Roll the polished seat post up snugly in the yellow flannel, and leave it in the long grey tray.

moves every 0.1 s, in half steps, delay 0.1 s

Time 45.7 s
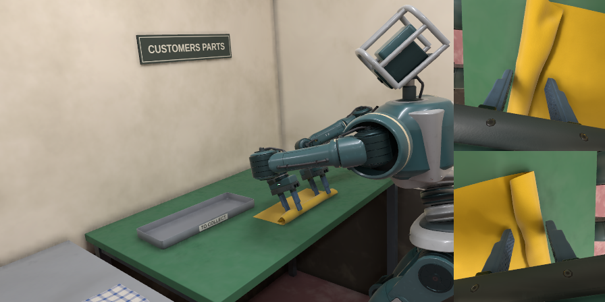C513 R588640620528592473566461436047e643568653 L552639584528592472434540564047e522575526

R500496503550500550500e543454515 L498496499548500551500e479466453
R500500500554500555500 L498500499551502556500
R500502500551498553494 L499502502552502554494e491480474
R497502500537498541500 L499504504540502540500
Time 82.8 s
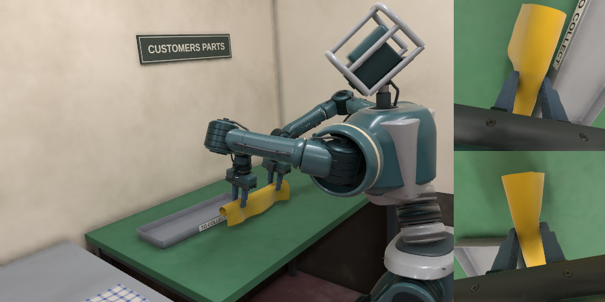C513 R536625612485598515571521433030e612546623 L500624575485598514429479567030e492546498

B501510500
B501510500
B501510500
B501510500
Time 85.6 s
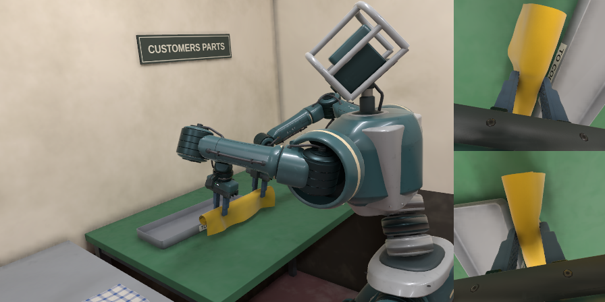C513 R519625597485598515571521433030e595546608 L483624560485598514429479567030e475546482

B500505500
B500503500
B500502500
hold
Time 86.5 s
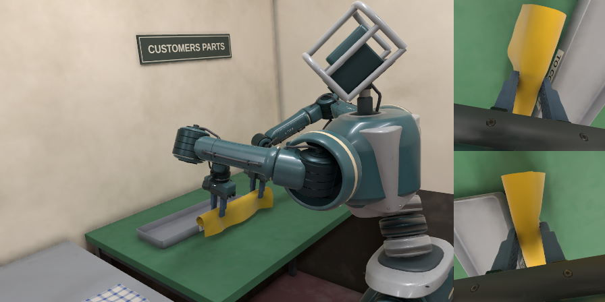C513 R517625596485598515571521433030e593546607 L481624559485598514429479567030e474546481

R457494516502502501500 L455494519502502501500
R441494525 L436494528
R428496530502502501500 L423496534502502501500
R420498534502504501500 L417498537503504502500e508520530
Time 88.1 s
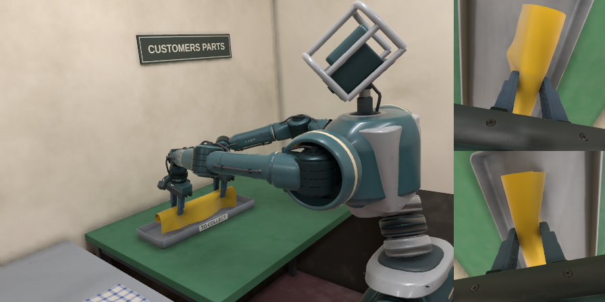C513 R480626611483597518567524430030e562560587 L443625576483597518432476570030e482561498

hold
hold
hold
hold
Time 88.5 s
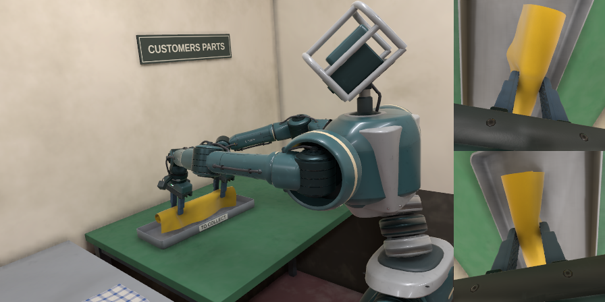C513 R480626611483597518567524430030e562560587 L443625576483597518432476570030e482561498

hold
hold
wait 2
R500508500 L500508500
R501520498 L501518498500502500500
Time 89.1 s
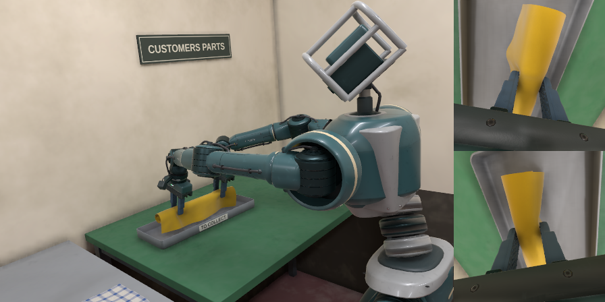C513 R480626611483597518567524430030e562561587 L443625576483597518432476570030e482562498

R504532498498502499500 L502530497498502499500
R506538495497502498500 L506536495497500498500
R510536490495500497500 L510538490495500497500
R513532485493500495500 L513532485493500495500
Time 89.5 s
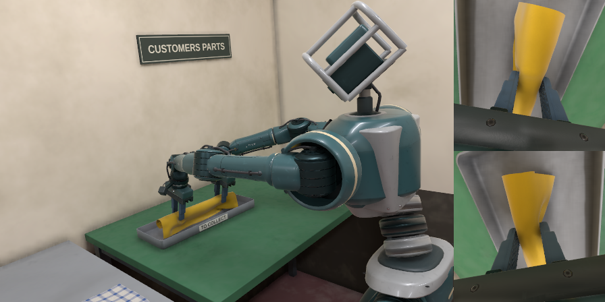C513 R481633610484597516567523430030e562564586 L443632575485597516433477570030e482565499

R515526486495500494500 L514526483495500494500
R514520488495500494500 L515520486495500494500
R510514490493502495500 L510514490493500495500e505502506
R507508493495502497500 L507508493495500497500e505498511
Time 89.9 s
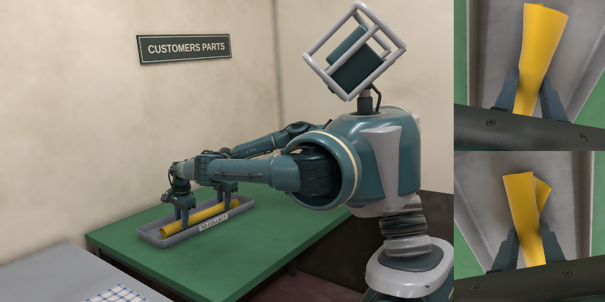C513 R484639607489599512568517429030e562567586 L446638572489599512432483571030e482568498

hold
hold
R500500500
hold
hold
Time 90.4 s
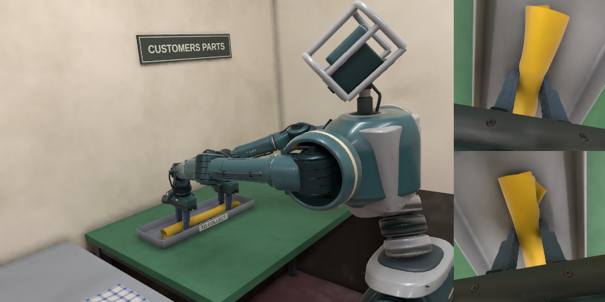C513 R485640606490599510568514428030e562568586 L447639571490599510431486571030e483567499

R500500500500500500514 L500502500500500500514
hold
hold
hold
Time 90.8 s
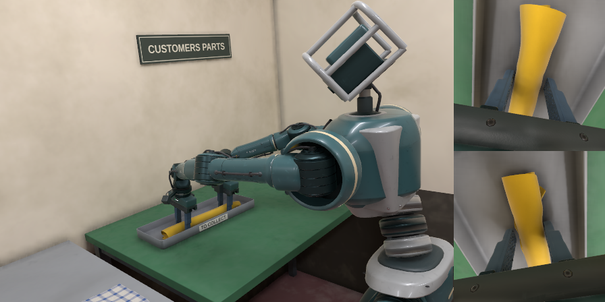C513 R485640606490599510568514428044e562568586 L447639571490599510431486571044e483567499

R500498500 L500498500
R501488498 L501488498
R502472497 L502472497
R507452493 L509452491
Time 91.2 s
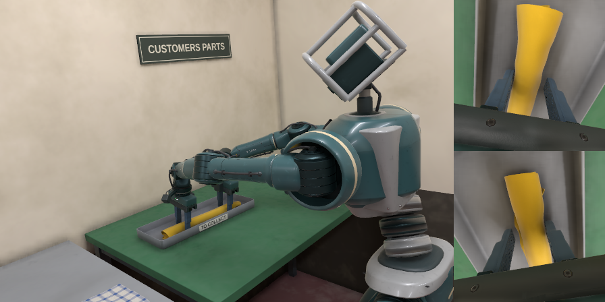C513 R485637606490599510568514428044e563566587 L447636571490599510431486571044e482565498

R515438486 L515438486
R522428479 L519428479
R527426475 L527426475
R531426473 L531428473e484444460
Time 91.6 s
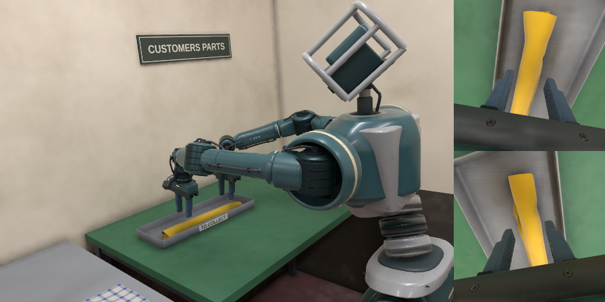C513 R490622602490599510568515428044e569555594 L452621567490599511432485571044e476555489

R533428470e533442516 L532428471e487444459
R531432470 L532432471e490456461
R528438474 L528438474e494462467
R521454481 L521456481e499468477
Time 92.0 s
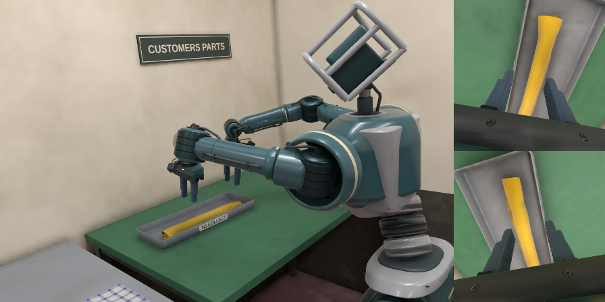C513 R497607595490599511568515428044e576543597 L459606560490599511432485572044e474544480

R514470488 L514472488e499482487
R507486493 L506486495
R501496498
hold
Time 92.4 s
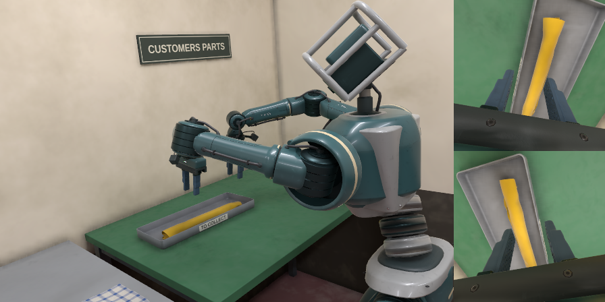C513 R498603594490599510568514428044e578540597 L461602559490599510432486572044e474541479

hold
hold
hold
hold
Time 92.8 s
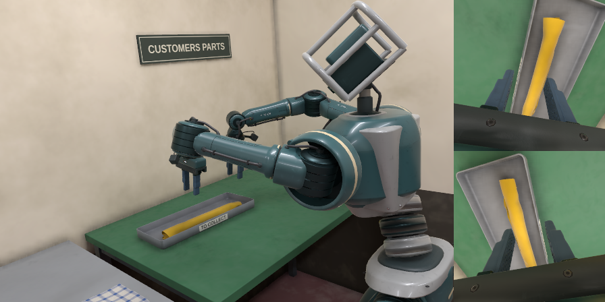C513 R498603594490599510568514428044e578540597 L461602559490599510432486572044e474542479

hold
hold
hold
hold
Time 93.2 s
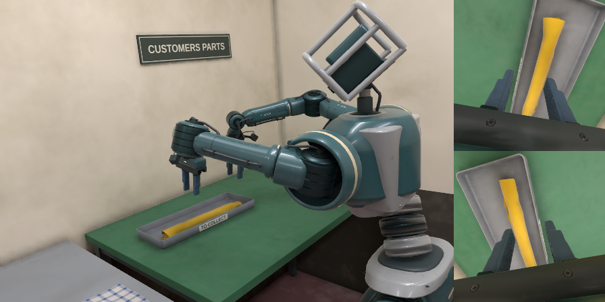C513 R498603594490599510568514428044e578540597 L461602559490599510432486572044e474542479

done
